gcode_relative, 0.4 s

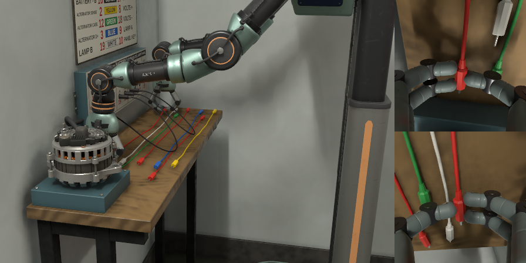R 586 -277 20, 2 -15 -99, 100 0 2, 7, tips 0 -12 129, 12 11 130, -12 11 130. L 599 308 23, 8 1 -100, -100 -4 -8, 7, tips 0 13 128, 12 -11 130, -12 -11 130. Base. Camera 82 1459 501, 20 -93 -30, -98 -22 1

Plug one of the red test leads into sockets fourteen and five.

T1 G91 G1 X-0.7 Y7.3 Z22.9 A2.2 B-2.8 C5.5 S0.0
T2 G91 G1 X-5.6 Y-14.9 Z59.7 A-1.8 B-3.5 C-10.4 S0.0
